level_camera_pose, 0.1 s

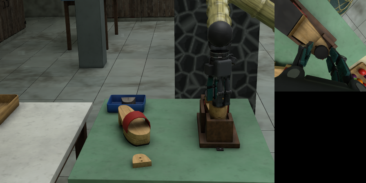R 267 539 1520, 0 100 2, 35 2 -94, 54. Camera 704, -1 31 95, 100 3 0
R567635630500600502535502406054

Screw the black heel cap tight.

R567635630500600502575501433054
